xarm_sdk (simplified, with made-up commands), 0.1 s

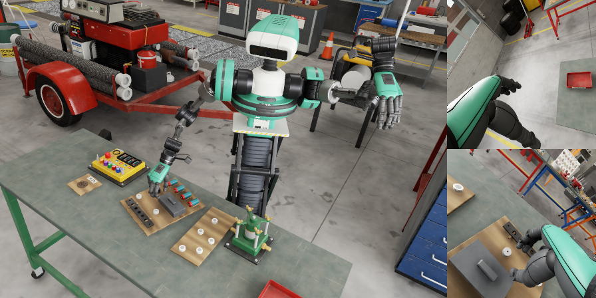R 383 -441 104, 0 0 -100, 86 -51 0, 38, tips 15 20 125, 23 73 126, 6 73 125, -10 40 66, -22 39 60. L 537 288 643, 0 0 -100, -99 -12 0, 96, tips 15 12 123, 21 -106 124, 4 -106 125, -13 -107 122, -28 -104 102. Base. Camera 1498 -176 1103, -83 0 -55, -5 100 7
right.set_servo_cartesian([382.7, -441.0, 103.6, -179.9, 0.2, 59.4])
right.set_gripper_position(335)
right.move_thumb(15.3, 20.2, 124.9)
right.move_index(23.5, 72.9, 125.6)
right.move_middle(6.2, 73.2, 125.0)
right.move_ring(-10.1, 40.1, 66.0)
right.move_little(-21.6, 39.3, 59.7)
left.set_servo_cartesian([537.2, 287.6, 643.4, 179.9, 0.0, -83.0])
left.set_gripper_position(850)
left.move_thumb(15.1, 12.0, 123.1)
left.move_index(21.1, -105.7, 124.2)
left.move_middle(4.0, -106.2, 125.3)
left.move_ring(-12.5, -106.9, 121.5)
left.move_little(-28.1, -104.4, 102.2)
base.move(0.0, 0.0, 0.0)

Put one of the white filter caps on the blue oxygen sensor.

right.set_servo_cartesian([413.2, -395.6, 97.3, -179.9, 0.0, 59.5])
right.set_gripper_position(336)
right.move_thumb(15.8, 20.1, 125.1)
right.move_index(23.4, 73.0, 125.6)
right.move_middle(6.1, 72.9, 125.0)
right.move_ring(-10.2, 40.2, 65.5)
right.move_little(-21.3, 39.3, 59.8)
left.set_servo_cartesian([537.2, 287.6, 643.3, 179.9, -0.1, -83.0])
base.move(0.0, 0.1, 0.0)
